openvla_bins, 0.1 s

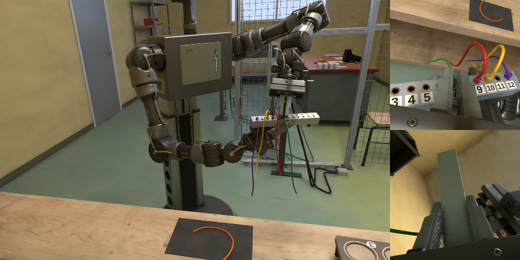R 305 -28 895, 80 -50 -31, -5 -58 81, 30. L 288 -53 872, -24 90 -37, -96 -14 26, 7. Camera 494, -5 -93 -36

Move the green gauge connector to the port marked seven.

128 128 128 128 128 128 0 128 126 127 128 128 128 0
